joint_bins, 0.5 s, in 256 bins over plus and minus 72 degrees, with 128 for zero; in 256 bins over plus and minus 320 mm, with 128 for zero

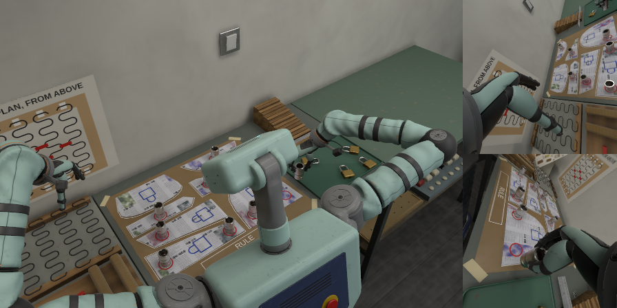R joints 100 123 -88 127 143 -58 -27, 404 -342 911, 0 -1 -100, 55 83 -1, 26, tips 13 20 104, 18 58 105, 3 59 105. L joints 104 102 -45 100 153 -105 29, 466 328 1141, 0 0 -100, -77 64 0, 81, tips 13 10 103, 18 -89 104, 3 -90 105. Torso joints 131. Base. Camera -291 334 1800, 65 -39 -65, -53 -84 -3

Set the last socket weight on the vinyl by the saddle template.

118 111 123 131 111 149 121 36 128 128 128 128 128 128 128 128 128 128 128 128 128 128 128 128 255 128 128 128 128 128 128 128 128 128 128 128 128 128
